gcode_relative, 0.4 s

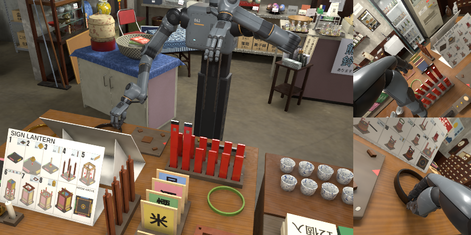R 573 -335 22, 16 -4 -99, 95 -26 16, 0, tips 17 38 123, 24 55 125, 6 54 124, -13 40 60. L 550 167 527, 0 0 -100, -100 0 0, 96, tips 17 13 122, 29 -106 123, 6 -107 125, -18 -107 121. Base. Camera 1739 516 938, -79 -34 -51, -41 91 4

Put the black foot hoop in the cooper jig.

T1 G91 G1 X-0.8 Y1.1 Z16.9
T1 M100 (ring) 0.0 1.0 -1.4
